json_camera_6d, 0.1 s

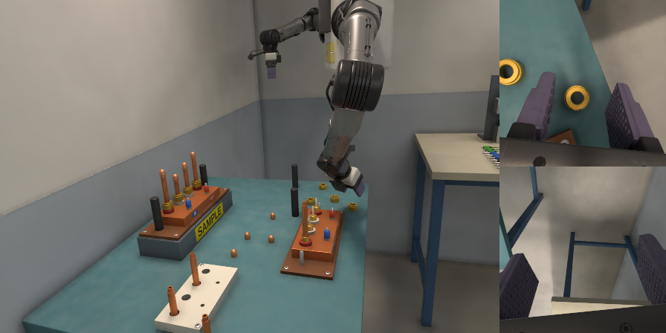R 109 -446 1685, 8 95 30, 7 -31 95, 94. L 342 73 1145, 55 56 63, 66 18 -73, 49. Base. Camera 519, -8 -95 -30
{"right": {"position": [0.109, -0.446, 1.685], "rotation": [-0.995, 0.054, 0.089, 0.068, -0.307, 0.949], "gripper": 0.094}, "left": {"position": [0.342, 0.073, 1.145], "rotation": [0.523, -0.810, 0.266, 0.655, 0.182, -0.733], "gripper": 0.049}, "base": [0.000, 0.000, 0.000]}

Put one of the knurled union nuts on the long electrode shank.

{"right": {"position": [0.109, -0.446, 1.685], "rotation": [-0.995, 0.054, 0.089, 0.068, -0.306, 0.950], "gripper": 0.094}, "left": {"position": [0.344, 0.091, 1.152], "rotation": [0.525, -0.807, 0.268, 0.654, 0.181, -0.735], "gripper": 0.049}, "base": [0.000, 0.000, 0.000]}
